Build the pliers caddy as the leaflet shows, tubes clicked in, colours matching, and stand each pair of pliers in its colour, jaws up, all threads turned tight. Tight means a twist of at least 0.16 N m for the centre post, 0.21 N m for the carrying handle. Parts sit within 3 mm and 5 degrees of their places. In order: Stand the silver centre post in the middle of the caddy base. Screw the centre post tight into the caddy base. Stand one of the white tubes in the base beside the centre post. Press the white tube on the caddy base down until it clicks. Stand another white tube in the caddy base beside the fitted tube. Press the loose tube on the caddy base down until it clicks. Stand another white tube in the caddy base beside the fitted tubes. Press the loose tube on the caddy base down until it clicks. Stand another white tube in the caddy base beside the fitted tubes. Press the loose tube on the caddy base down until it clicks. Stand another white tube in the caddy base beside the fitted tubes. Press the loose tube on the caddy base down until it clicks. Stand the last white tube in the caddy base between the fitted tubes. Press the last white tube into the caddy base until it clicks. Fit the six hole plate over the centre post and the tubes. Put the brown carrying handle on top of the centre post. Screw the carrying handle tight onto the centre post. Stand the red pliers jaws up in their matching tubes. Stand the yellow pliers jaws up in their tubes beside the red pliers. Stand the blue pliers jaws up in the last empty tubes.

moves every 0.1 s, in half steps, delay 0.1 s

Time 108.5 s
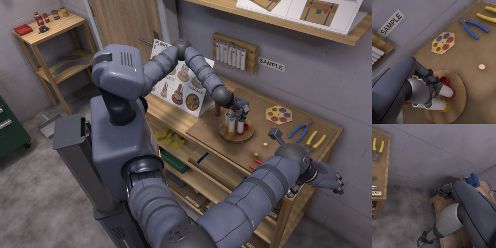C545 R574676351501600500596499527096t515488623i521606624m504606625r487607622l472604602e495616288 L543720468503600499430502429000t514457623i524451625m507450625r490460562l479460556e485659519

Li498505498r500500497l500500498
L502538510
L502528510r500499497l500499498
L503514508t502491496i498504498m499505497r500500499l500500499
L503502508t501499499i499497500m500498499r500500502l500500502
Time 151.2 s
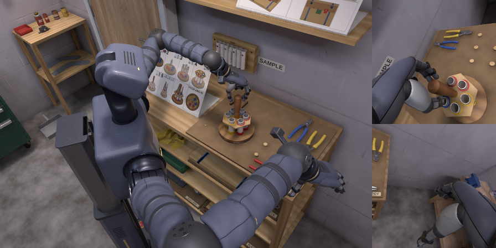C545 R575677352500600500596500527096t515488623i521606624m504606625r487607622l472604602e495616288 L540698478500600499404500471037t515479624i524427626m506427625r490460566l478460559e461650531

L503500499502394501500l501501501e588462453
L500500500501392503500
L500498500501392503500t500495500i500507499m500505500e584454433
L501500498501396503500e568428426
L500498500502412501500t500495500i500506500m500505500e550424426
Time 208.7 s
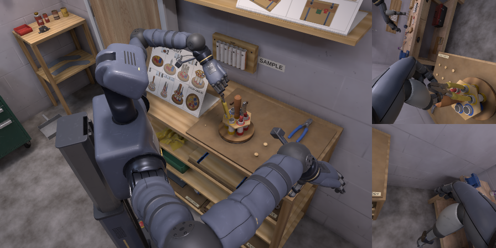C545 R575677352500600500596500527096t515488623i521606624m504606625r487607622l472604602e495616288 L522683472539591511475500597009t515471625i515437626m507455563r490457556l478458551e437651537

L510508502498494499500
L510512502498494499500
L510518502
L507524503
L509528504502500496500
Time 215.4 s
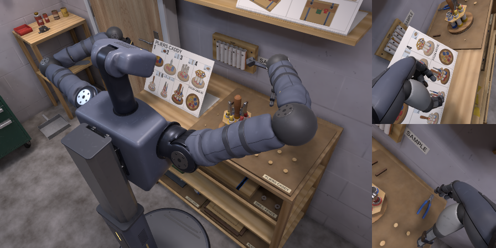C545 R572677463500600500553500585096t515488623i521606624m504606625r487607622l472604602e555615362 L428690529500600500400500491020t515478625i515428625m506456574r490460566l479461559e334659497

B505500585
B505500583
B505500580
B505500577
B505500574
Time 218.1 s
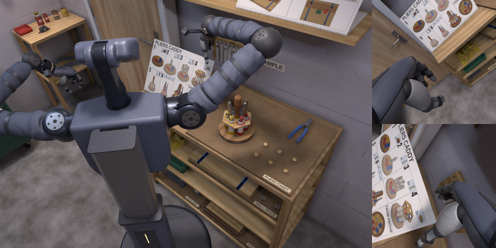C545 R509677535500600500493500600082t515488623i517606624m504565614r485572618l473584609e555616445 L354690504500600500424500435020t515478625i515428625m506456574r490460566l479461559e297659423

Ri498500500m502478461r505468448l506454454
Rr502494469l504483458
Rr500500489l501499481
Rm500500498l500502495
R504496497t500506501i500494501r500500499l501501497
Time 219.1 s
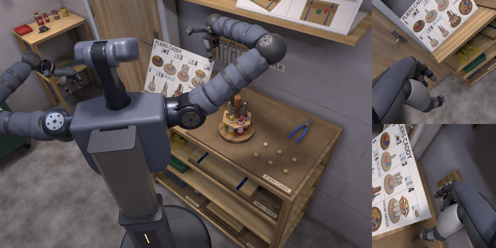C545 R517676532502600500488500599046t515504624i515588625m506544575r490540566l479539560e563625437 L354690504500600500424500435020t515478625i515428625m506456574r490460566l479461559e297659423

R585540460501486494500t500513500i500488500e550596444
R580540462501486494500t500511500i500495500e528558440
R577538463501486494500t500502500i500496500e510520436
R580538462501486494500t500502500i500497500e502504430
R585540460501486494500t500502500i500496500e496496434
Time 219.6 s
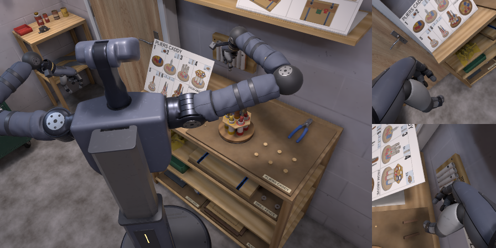C545 R539687522506600502475499597026t515518624i516575625m506544574r490540566l479539560e570639421 L355690504500600500424500435020t515478625i515428625m506456574r490460566l479461559e297659423

R588542457501486494500t501519496i502482496m500500498r500501498l500500498e492496441
R590544458501486494500t500505499i500495499m500500499r499500500l500499500
R590544458501486494500t500497501i499505501m500500501r500500501l500500501
R588544457502486492500t499491502i498510502m500500501r500500501l500500501
R588542459502486492500
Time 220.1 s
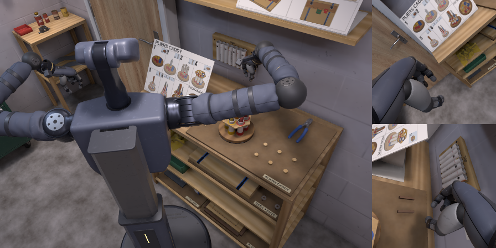C545 R562698510511599505463499593018t515524624i516570625m506544574r490540566l479539560e568640407 L355690504500600500424500435020t515478625i515428625m506456574r490460566l479461559e297659423

R588542459501484494500
R590542458503484495500
R589542460503484495500
R588542459502484492500
R588542459503486493500
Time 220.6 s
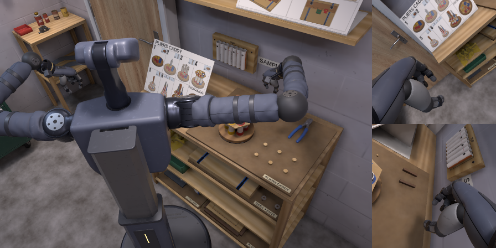C545 R586710499515599509450499587022t515521625i515572625m506544574r490540566l479539560e569648402 L355690504500600500424500435020t515478625i515428625m506456574r490460566l479461559e297659423

R588542459503486495500
R588542459503484495500
R588544459503484495500
R588544459503486495500
R588542459503486493500
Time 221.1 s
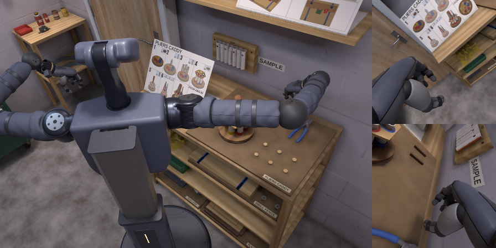C545 R610722488517597514439499579022t515521625i515572625m506544574r490540566l479539560e571657406 L355690504500600500424500435020t515478625i515428625m506456574r490460566l479461559e297659423

R585542460503486495500
R571550467503488495500
R553556476502492496500e507538556 Le498500499
R533552487501496498500e503534546 Le498500499
R516540494501498498500e500520533
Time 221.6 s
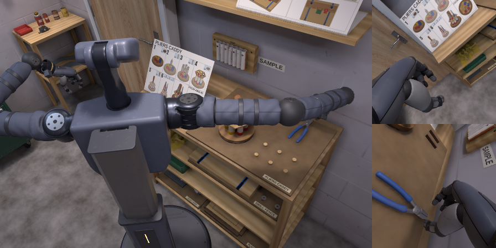C545 R628735479519596519431499572022t515521625i515572625m506544574r490540566l479539560e574667420 L355690504500600500424500435020t515478625i515428625m506456574r490460566l479461559e297659423

R504524495e500512513
hold
hold
hold
R495490515498498499500
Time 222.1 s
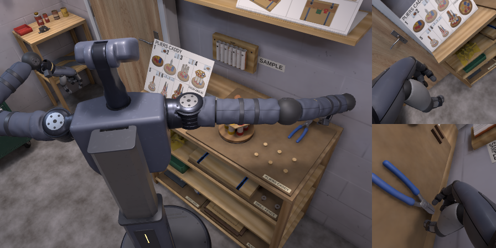C545 R629739479519596520430500572022t515521625i515572625m506544574r490540566l479539560e574668421 L354690504500600500424500435020t515478625i515428625m506456574r490460566l479461559e297659423

R488484530498496499500
R487496527500496500500
R493514514501498498500
R497514505
hold
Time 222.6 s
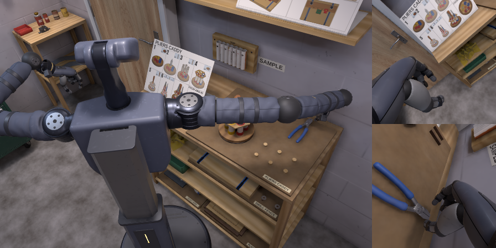C545 R628739484520596519428501570022t515521625i515573625m506544574r490540566l479539560e574668423 L354690504500600500424500435020t515478625i515428625m506456574r490460566l479461559e297659423

R500500500
hold
R499502502
R500514500499498502500
R498528499
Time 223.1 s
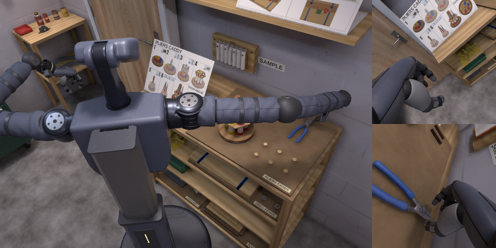C545 R627740484520596520428500570022t515521625i515573625m506544574r490540566l479539560e574668425 L354690504500600500424500435020t515478625i515428625m506456574r490460566l479461559e297659423

R498530499
R498526499t500505500i500496500
R497516501t500506500i500495500
Rt500506500
Rt500505500i500495500
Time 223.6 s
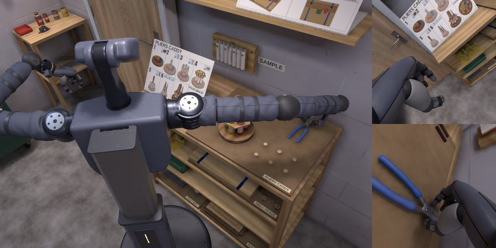C545 R627746484519596520428500569016t515525625i515569625m506544574r490540566l479539560e574670428 L355690504500600500424500435020t515478625i515428625m506456574r490460566l479461559e297659423

Rt500500499i500495500
Rt500499500i500495500
Ri500495500
Ri500495500
R501500498t501503499i501497499
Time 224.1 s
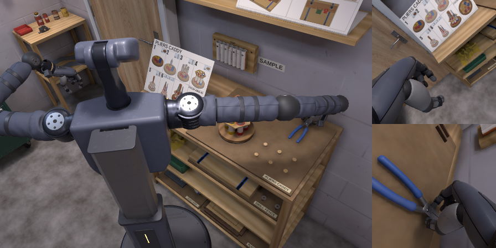C545 R627746484519596519428500569013t515525625i515563626m506544574r490540566l479539560e574670428 L354690504500600500424500435020t515478625i515428625m506456574r490460566l479461559e297659423

Rt501508498i501494498m500500498r500500498l500500498
Rt501511498i502491497m500500497r500500497
R500500500i501491497m500500497r500500497l501500497
Rt500510498i501490497m500500497r500500497
Rm500500497r500500497l501501497
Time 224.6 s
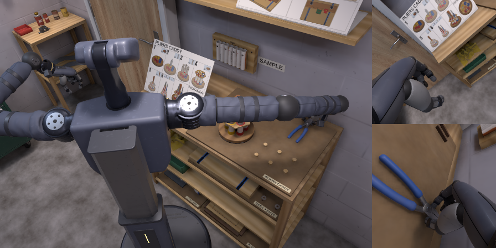C545 R627746484519596519428500569010t515527624i516562625m506544571r490540563l479539557e574670428 L355690504500600500424500435020t515478625i515428625m506456574r490460566l479461559e297659423

Rm500500497r500500497
Rm500500497r500500497l500500498
R500492500499500502500m500500497r500500497l500500498
R499476497494500508500
R494452493487500514500m500500497r500501498l500501498
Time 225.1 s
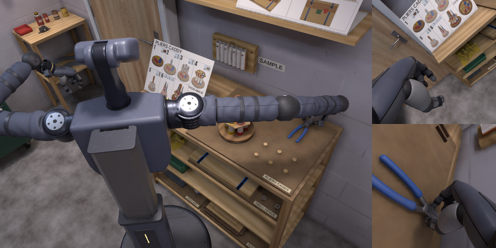C545 R627745484518597519428500569010t515527624i515562625m507544567r490540559l479540553e574670429 L355690504500600500424500435020t515478625i515428625m506456574r490460566l479461559e297659423

R488432488482500516500
R479420479477500520500
R471416469476500524500m500501498r499501499l500501499
R461422460473500525500
R455430450473500525500
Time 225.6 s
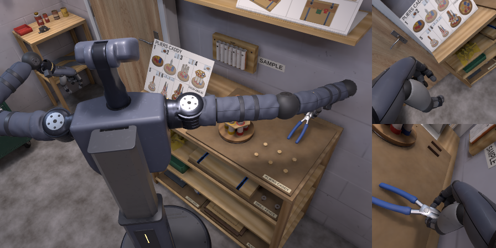C545 R621726478500600500428500569010t515528624i515562625m507545563r490541557l478541551e574668426 L355690504500600500424500435020t515478625i515428625m506456574r490460566l479461559e297659423

R451442444476500524500t501510498r500502499
R447456440479500521500
R446468441484500515500
R449480448489500510500
R460484459e490496440
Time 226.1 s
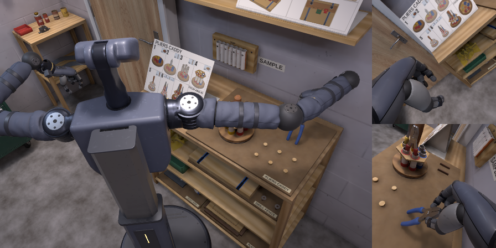C545 R607713462483597482428500570010t514528624i515562625m507545563r490543556l478542551e572670409 L355690504500600500424500435020t515478625i515428625m506456574r490460566l479461559e297659423

R475482473e495480460
R486476487e494476475
R493472497e500474491
R498476499e503480499
hold
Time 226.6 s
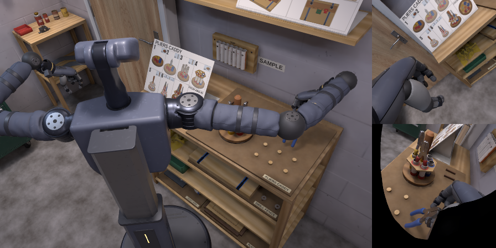C545 R601708457481596480428500570011t514528624i515562625m507545563r490543556l478542551e571665403 L355690504500600500424500435020t515478625i515428625m506456574r490460566l479461559e297659423

R499496502
hold
hold
hold
R493494510499498502500t503512497i502488497
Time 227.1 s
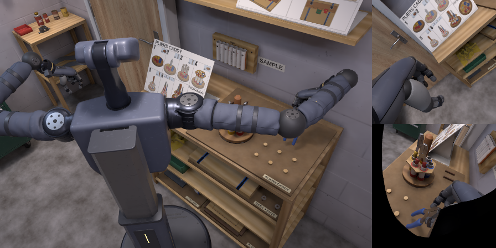C545 R601707457481596481428500570011t514528624i515562625m507545563r490543556l478542551e571664403 L355690504500600500424500435020t515478625i515428625m506456574r490460566l479461559e297659423

R484490524500496500500t503519494i503482493m500500501
R476486537498494499500t503520494i503481493
R468482549498492499500t502521493i503479492
R460476561500490500500m500500499
R454474569500488500500
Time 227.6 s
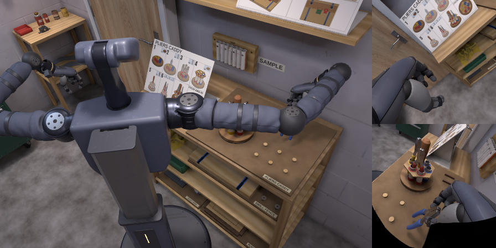C545 R595703468482596479424500565009t515528624i515561625m507545563r490543556l478542551e572664408 L355690504500600500424500435020t515478625i515428625m506456574r490460566l479461559e297659423

R453474573500488500500
R453472573500488500500
R453472573500490500500
R452474575500490500500
R452472575502488501500
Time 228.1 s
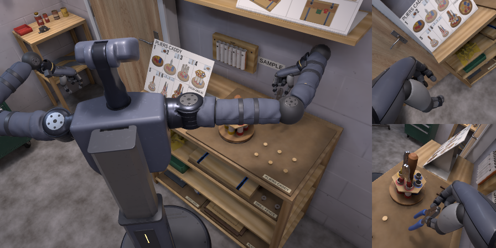C545 R582696488485596477417501556009t515529624i515561625m507545562r490543556l478542551e574663422 L355690504500600500424500435020t515478625i515428625m506456574r490460566l479461559e297659423

R453472573502488501500
R453472573500488500500
R453472573500488500500
R453474573500488500500
R450474569500488500500
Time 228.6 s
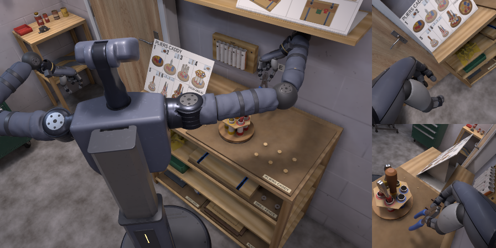C545 R571690506487596475412500547009t515529624i515561625m507545562r490543556l478542551e572663442 L355690504500600500424500435020t515478625i515428625m506456574r490460566l479461559e297659423

R438474548500484500500
R428474522500482500500
R430482480500484500500
R437490446500484500500
R450496432500486500500
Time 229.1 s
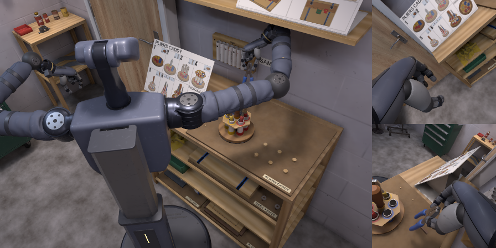C545 R552684510492596473405501532009t515529624i515562625m507545562r490543556l478542551e571663445 L354690504500600500424500435020t515478625i515428625m506456574r490460566l479461559e297659423

R460498439500490500500
R469500452499494502500
R477500465499494502500
R484498477
R492498485
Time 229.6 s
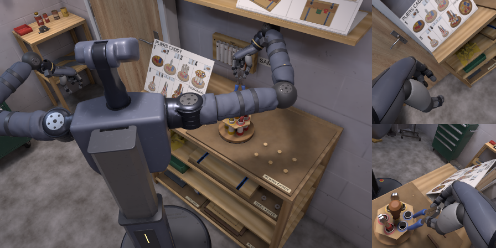C545 R545684499494596473403501525009t515529624i515562625m507545562r490543556l478542551e573663435 L355690504500600500424500435020t515478625i515428625m506456574r490460566l479461559e297659423

hold
R499500497
hold
hold
R499496493499498502500
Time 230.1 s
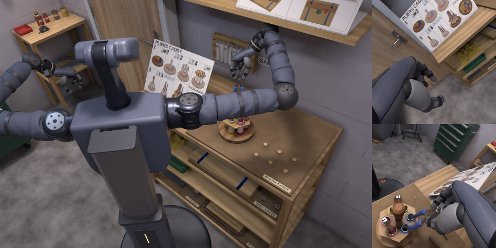C545 R544684498494596473403501525009t515529624i515562625m507545562r490543556l478542551e573663434 L355690504500600500424500435020t515478625i515428625m506456574r490460566l479461559e297659423

R497494488
R498496486501498503500
R499496488501498503500
R499496493
R499498497
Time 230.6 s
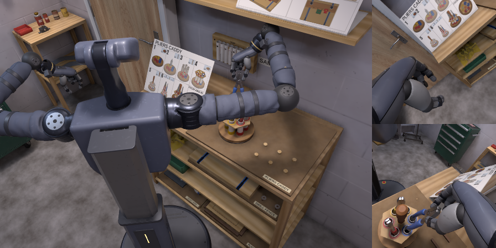C545 R543684495492596473403499524009t515529624i515562625m507545562r490543556l478542551e574663432 L355690504500600500424500435020t515478625i515428625m506456574r490460566l479461559e297659423

hold
hold
R501504498
R501512498500502500500
R501518498
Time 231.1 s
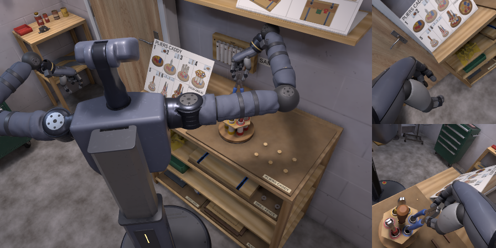C545 R544685495492596473403499524009t515529624i515562625m507545562r490543556l478542551e574663431 L355690504500600500424500435020t515478625i515428625m506456574r490460566l479461559e297659423

R500520496
R497524492
R496528489
R497532483e502506477
R497536479e500508471 Le498504499
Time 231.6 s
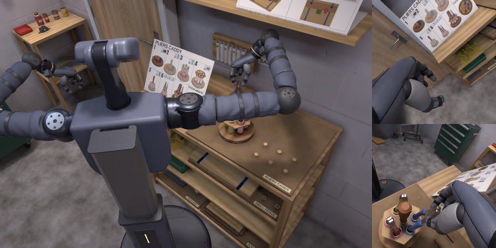C545 R543692493492596473403499524009t515529624i515562625m507545562r490543556l478542551e574663426 L355690504500600500424500435020t515478625i515428625m506456574r490460566l479461559e297659423

R498536477e503504470
R496536476e501500470
R496536476
R497532479
R500528487
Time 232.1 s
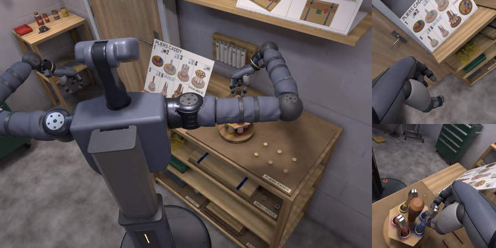C545 R542702487492596473403499524009t515529624i515562625m507545562r490543556l478542551e574663419 L355690504500600500424500435020t515478625i515428625m506456574r490460566l479461559e297659423

R500522496
R500512504
R502504510
hold
hold
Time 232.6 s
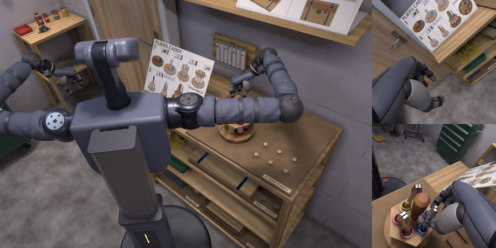C545 R542706487492596473403499524009t514529624i515562625m507545562r490543556l478542551e574663420 L355690504500600500424500435020t515478625i515428625m506456574r490460566l479461559e297659423

hold
Rt502510498i502490497
Rt500501500i500499500
Rt500499500i500501500
Rt500498500i500503500
Rt500496500i500503500
Rt501493500i500508500m500500502r500499502l500499501
Rt501496500m500498507r500496503l500499503
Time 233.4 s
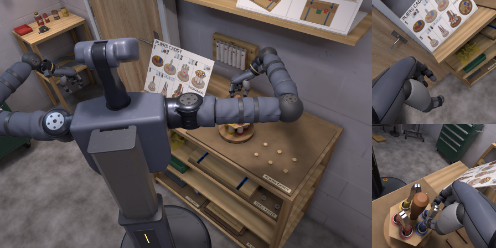C545 R542706487492596473403499524015t514525624i515566626m507545562r490543556l478542551e574663419 L355690504500600500424500435020t515478625i515428625m506456574r490460566l479461559e297659423

Ri500504500m500498508r500499505l500499503
Rm500499507r500499503l501499505
Rm499500505r500500502l500500503
R500490500m500500502r500501504l500500503
R500470500m500500502r500501504
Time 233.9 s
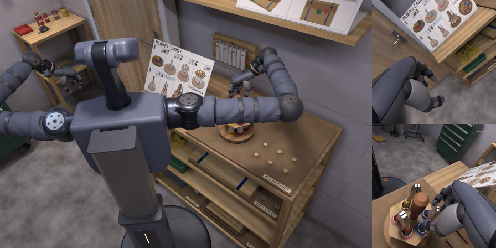C545 R542706487492596473403499524020t515522624i515572626m506543572r490541561l478540556e574663420 L355690504500600500424500435020t515478625i515428625m506456574r490460566l479461559e297659423

R501454498m500501502
R502444496503502499500r500500502l501500501
R507442486504508500500t500493500i500508500r500499501
R514442465507516499500t500488500i500513500
R524450445511524496500t500489500r500499501l500499501e492508423
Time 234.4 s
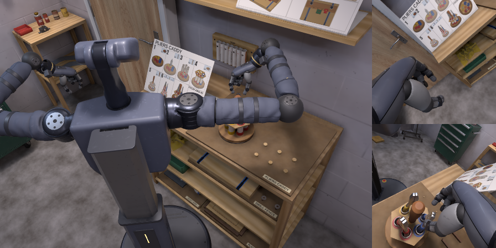C545 R543692485491597476404498528026t515518624i515576626m506544574r490541565l479540558e573663415 L354690504500600500424500435020t515478625i515428625m506456574r490460566l479461559e297659423

R530464426512532493500e479514393
R535474415515540492500e466520376
R535476411516542490500e454522372
R534478412514540489500e447524387
R534480419511538490500
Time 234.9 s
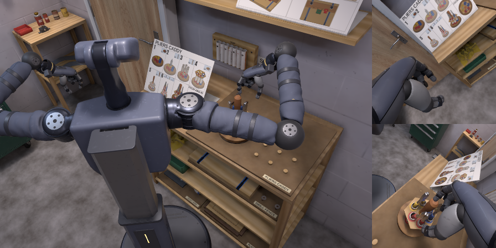C545 R552684464494599492419500559039t515510624i515584626m506544574r490540566l478539559e563669384 L355690504500600500424500435020t515478625i515428625m506456574r490460566l479461559e297659423

R529482434511532492500
R521488450508524493500
R512494470503514495500
R505498489
hold
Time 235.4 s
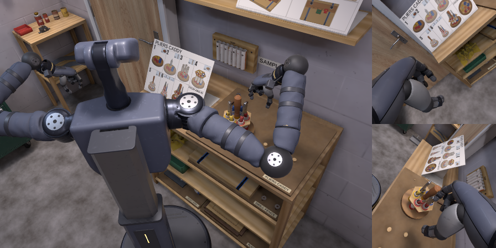C545 R558680450500600500434500576039t515510624i515584626m506544574r490540566l478539559e554672371 L354690504500600500424500435020t515478625i515428625m506456574r490460566l479461559e297659423

R501500503500500500500
R500500500
hold
hold
hold
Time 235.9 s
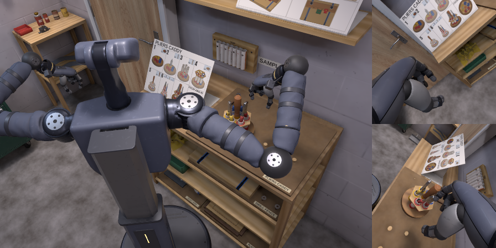C545 R558680450500600500435500576039t515510624i515584626m506544574r490540566l478539559e554672371 L354690504500600500424500435020t515478625i515428625m506456574r490460566l479461559e297659423

hold
hold
hold
hold
hold
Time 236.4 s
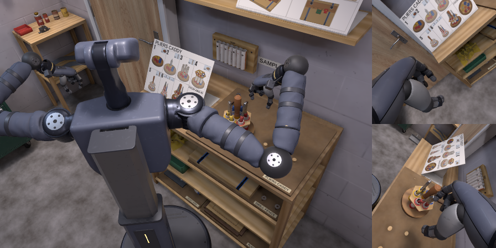C545 R558680450500600500434500576039t515510624i515584626m506544574r490540566l478539559e554672371 L355690504500600500424500435020t515478625i515428625m506456574r490460566l479461559e297659423

hold
hold
hold
hold
hold
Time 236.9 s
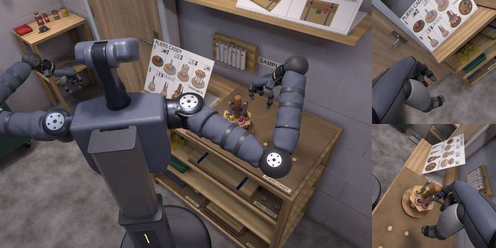C545 R558680450500600500434500576039t515510624i515584626m506544574r490540566l478539559e554672371 L355690504500600500424500435020t515478625i515428625m506456574r490460566l479461559e297659423

done
